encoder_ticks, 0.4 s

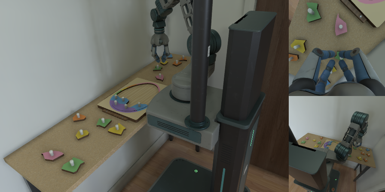R joints 86 -61 22 108 0 49 -17, 407 -325 884, 0 0 -100, 99 -14 -1, 24, tips 0 -21 158, 21 0 157, 0 22 157, -21 0 158. Torso joints 566. Base. Camera -339 800 1454, 53 -67 -52, -81 -58 -8
3031,1354,2304,3282,2046,2610,1853,24,0,-21,158,21,0,157,0,22,157,-21,0,158,566,0,0,2048

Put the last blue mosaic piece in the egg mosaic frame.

2997,1514,2486,2984,2047,2725,1612,24,0,-21,158,22,0,157,0,22,157,-21,0,158,566,0,0,2048
